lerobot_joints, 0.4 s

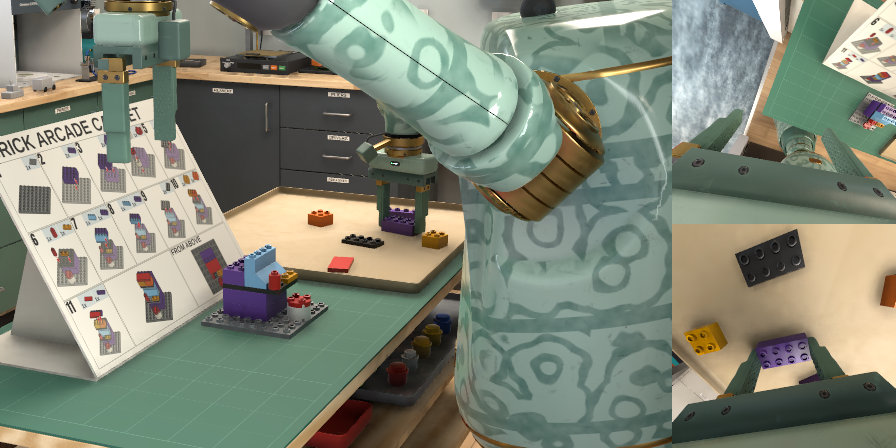R joints 122 104 -123 93 -125 96 -103, 312 -621 22, -1 0 -100, 91 -42 -1, 63. L joints 142 44 -110 104 160 -116 94, 446 216 306, 0 0 -100, 0 -100 0, 110. Torso joints 291. Base. Camera 51 1220 499, 19 -95 -25, -98 -20 1
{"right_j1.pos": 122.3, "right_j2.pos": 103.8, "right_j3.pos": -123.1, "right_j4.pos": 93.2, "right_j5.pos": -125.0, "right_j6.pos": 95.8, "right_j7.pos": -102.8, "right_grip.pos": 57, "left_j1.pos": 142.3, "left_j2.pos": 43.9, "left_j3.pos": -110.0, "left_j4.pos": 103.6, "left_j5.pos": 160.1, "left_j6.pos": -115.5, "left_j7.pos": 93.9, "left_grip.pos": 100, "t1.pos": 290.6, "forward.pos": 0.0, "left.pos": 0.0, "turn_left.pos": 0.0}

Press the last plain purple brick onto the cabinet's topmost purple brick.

{"right_j1.pos": 120.4, "right_j2.pos": 104.4, "right_j3.pos": -116.8, "right_j4.pos": 94.5, "right_j5.pos": -127.3, "right_j6.pos": 101.9, "right_j7.pos": -105.3, "right_grip.pos": 48, "left_j1.pos": 142.3, "left_j2.pos": 43.9, "left_j3.pos": -110.0, "left_j4.pos": 103.6, "left_j5.pos": 160.1, "left_j6.pos": -115.5, "left_j7.pos": 93.9, "left_grip.pos": 100, "t1.pos": 290.6, "forward.pos": 0.0, "left.pos": 0.1, "turn_left.pos": 0.0}
